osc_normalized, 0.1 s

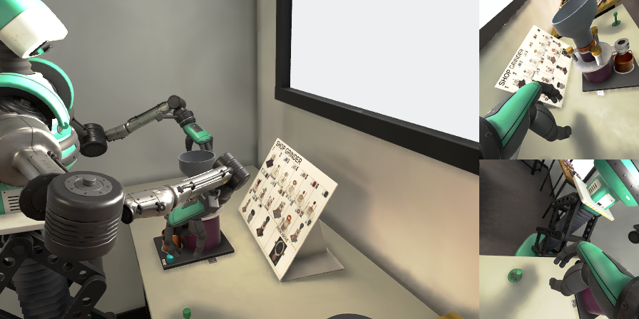R 316 -268 169, -1 0 -100, -85 53 0, 30, tips 15 25 125, 24 69 125, 6 69 125, -10 40 66, -22 39 60. L 483 210 193, 0 0 -100, -50 87 0, 60, tips 15 -9 124, 24 -84 125, 7 -84 125, -10 -40 66, -21 -39 60. Base. Camera 172 -972 651, 34 87 -35, 93 -37 -2

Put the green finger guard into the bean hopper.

[-0.025, -0.065, -0.063, -0.003, -0.002, 0.113, 0.37, 0.000, 0.000, 0.000, 0.000, 0.000, 0.000, 0.000, 0.000, 0.000, 0.000, 0.000, 0.000, 0.000, 0.000, 0.000, 0.000, 0.000, 0.000, 0.000, 0.000, 0.000, -0.25, 0.000, 0.000, 0.000, 0.000, 0.000, 0.000, 0.000, 0.000, 0.000, 0.000, 0.000, 0.000, 0.000, 0.000, 0.000, 0.000, 0.000, 0.000]
